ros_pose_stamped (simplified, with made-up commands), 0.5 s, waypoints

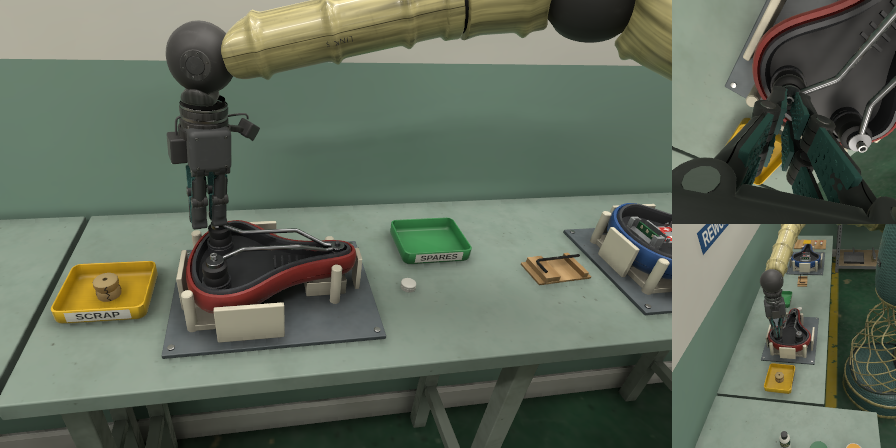R 700 377 123, -2 7 -100, -99 -15 1, 8. Camera 87 383 511, 78 -27 -56, -30 -95 5
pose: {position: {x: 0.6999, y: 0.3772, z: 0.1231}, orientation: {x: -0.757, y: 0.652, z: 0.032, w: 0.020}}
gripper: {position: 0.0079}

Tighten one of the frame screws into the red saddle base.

pose: {position: {x: 0.6997, y: 0.3770, z: 0.1221}, orientation: {x: -0.760, y: 0.649, z: 0.032, w: 0.020}}
gripper: {position: 0.0340}
